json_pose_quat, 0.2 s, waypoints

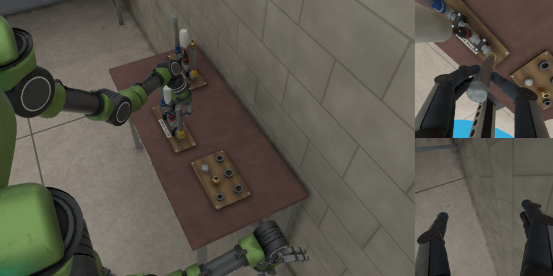R 582 -236 1007, 55 -11 -83, 82 -13 56, 126, tips 0 -75 146, 12 74 147, -12 74 147. L 558 544 953, -11 15 -98, 60 -78 -19, 16, tips 0 19 144, 12 -14 146, -12 -15 146. Base. Camera 214 -511 2129, 26 58 -78, 90 -43 -1
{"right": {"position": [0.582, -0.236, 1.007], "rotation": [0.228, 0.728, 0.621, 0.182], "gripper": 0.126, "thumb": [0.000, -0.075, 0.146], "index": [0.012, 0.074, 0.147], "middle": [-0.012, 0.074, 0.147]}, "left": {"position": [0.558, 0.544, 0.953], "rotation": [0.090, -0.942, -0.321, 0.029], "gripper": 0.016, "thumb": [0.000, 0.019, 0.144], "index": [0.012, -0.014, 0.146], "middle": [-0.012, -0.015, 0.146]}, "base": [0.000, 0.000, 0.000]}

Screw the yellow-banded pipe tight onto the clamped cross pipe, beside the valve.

{"right": {"position": [0.582, -0.235, 1.008], "rotation": [0.228, 0.728, 0.620, 0.183]}, "left": {"position": [0.557, 0.543, 0.954], "rotation": [0.091, -0.996, -0.016, 0.003], "gripper": 0.001, "thumb": [0.000, -0.005, 0.133], "index": [0.012, 0.003, 0.139], "middle": [-0.012, 0.002, 0.139]}}
